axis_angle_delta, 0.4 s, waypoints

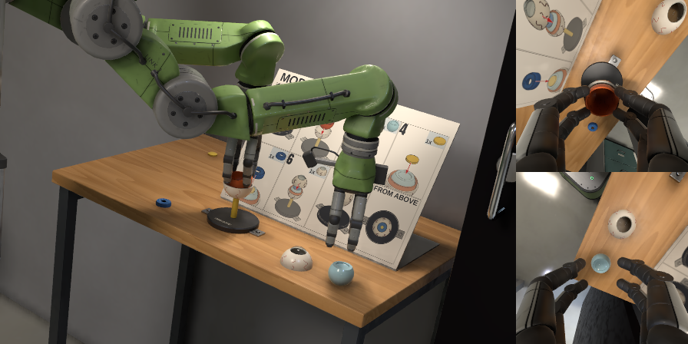R 439 -386 93, 0 0 -100, 76 65 0, 45, tips 18 -31 147, 18 31 147, -18 31 147, -18 -31 147. L 435 -113 104, 0 0 -100, -77 -64 0, 34, tips 19 25 146, 18 -25 146, -18 -25 146, -18 25 146. Base. Camera -633 -1249 667, 66 67 -33, 74 -66 14

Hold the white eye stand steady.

right position: 0.0 0.0 0.0; gripper: 4.6; thumb: 0.0 -0.1 0.1; index: 0.0 0.0 0.0; middle: 0.0 0.0 0.0; ring: 0.0 0.0 0.0
left position: 0.0 -0.1 -0.6; rotation: -0.83 -0.56 -0.07 0.2; gripper: 1.9; thumb: -0.1 -0.7 -0.2; index: 0.0 1.0 -0.2; middle: 0.0 1.0 -0.3; ring: 0.0 -1.0 -0.3
base: 0.0 0.0 0.0
